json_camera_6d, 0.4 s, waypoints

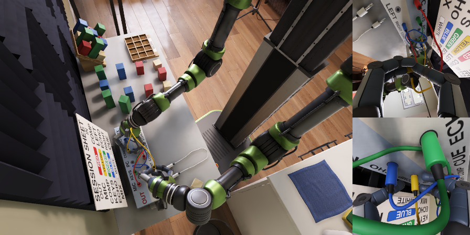R -221 150 927, -20 87 44, 97 25 -4, 28, tips 0 -21 130, 12 27 132, -12 21 130. L -85 188 744, -37 -23 90, -91 -11 -40, 0, tips 0 9 129, 12 -1 127, -12 -13 131. Base. Camera 1747, 7 -44 -89
{"right": {"position": [-0.221, 0.150, 0.927], "rotation": [0.143, -0.419, 0.897, 0.969, 0.246, -0.040], "gripper": 0.028, "thumb": [0.000, -0.021, 0.130], "index": [0.012, 0.027, 0.132], "middle": [-0.012, 0.021, 0.130]}, "left": {"position": [-0.085, 0.188, 0.744], "rotation": [-0.190, 0.967, 0.169, -0.908, -0.108, -0.404], "gripper": 0.000, "thumb": [0.000, 0.009, 0.129], "index": [0.012, -0.001, 0.127], "middle": [-0.012, -0.013, 0.131]}, "base": [0.000, 0.000, 0.000]}

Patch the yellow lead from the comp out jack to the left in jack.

{"right": {"position": [-0.202, 0.092, 0.866], "rotation": [0.143, -0.418, 0.897, 0.968, 0.247, -0.039], "gripper": 0.029, "thumb": [0.000, -0.023, 0.130], "index": [0.012, 0.024, 0.131], "middle": [-0.012, 0.023, 0.130]}, "left": {"position": [-0.083, 0.210, 0.759], "rotation": [-0.142, 0.963, 0.230, -0.921, -0.043, -0.387], "gripper": 0.000, "thumb": [0.000, 0.004, 0.127], "index": [0.012, 0.000, 0.127], "middle": [-0.012, 0.003, 0.120]}, "base": [0.000, 0.000, 0.000]}
